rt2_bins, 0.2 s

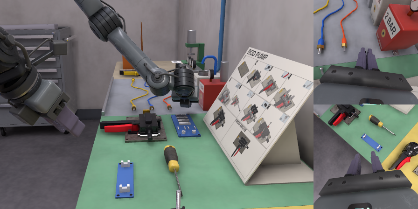R 204 -294 170, 42 49 -77, 76 -64 0, 32. L 540 232 43, 22 77 -60, 96 -28 0, 8. Base. Camera 328 -848 388, 8 95 -31, 100 -9 0

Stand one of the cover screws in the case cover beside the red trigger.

0 128 128 128 128 128 128 168 108 113 138 101 133 165 255 128 128 128
